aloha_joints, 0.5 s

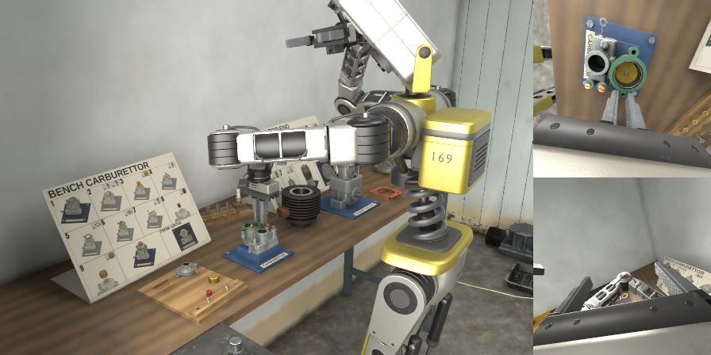R joints 83 10 -30 127 -112 72 44, 294 82 1421, 27 96 -7, 95 -27 -15, 110. L joints 85 33 -104 101 -97 75 154, 425 115 919, 0 0 -100, 100 -9 0, 14. Torso joints 478. Base. Camera -371 1106 1482, 58 -75 -33, -79 -61 -2
[1.490, 0.577, -1.810, 1.761, -1.692, 1.304, 2.689, 0.13, 1.448, 0.176, -0.524, 2.213, -1.956, 1.254, 0.768, 1.00, 0.478, 0.000, 0.000, 0.000]

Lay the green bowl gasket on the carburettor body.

[1.489, 0.578, -1.811, 1.761, -1.693, 1.302, 2.680, 0.26, 1.448, 0.176, -0.524, 2.213, -1.956, 1.254, 0.768, 1.00, 0.478, 0.000, 0.000, 0.000]
